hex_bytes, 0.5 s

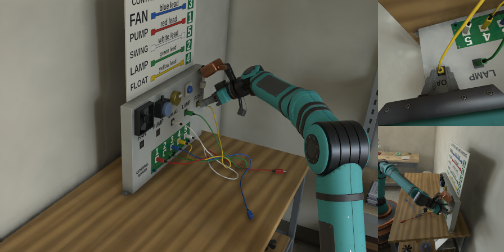R 83 618 1501, -74 55 38, -46 0 -89, 22. Base. Camera 778, 2 43 90, 100 -4 0

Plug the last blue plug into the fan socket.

8328156F87C28367B9B5C800800800
